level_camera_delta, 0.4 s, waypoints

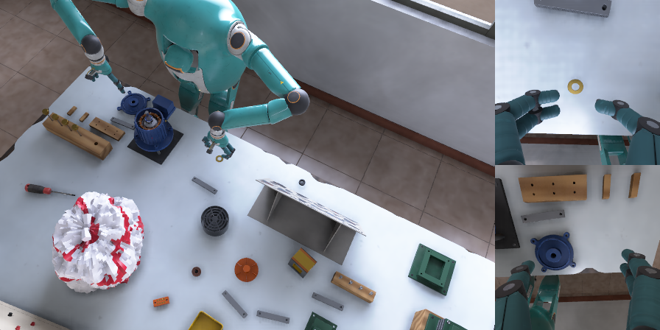R -553 1381 1102, 0 100 1, -88 0 47, 126, tips 0 -74 145, 12 73 147, -12 73 147. L -69 1464 820, -2 100 0, -88 -2 47, 46, tips 0 32 130, 12 -31 131, -12 -31 130. Base. Camera 1529, 3 89 46, 100 -4 0

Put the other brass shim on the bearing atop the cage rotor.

R500500500t500500500i500500500m500500500 L506567500500500499500i500500500m500500500 B500500500
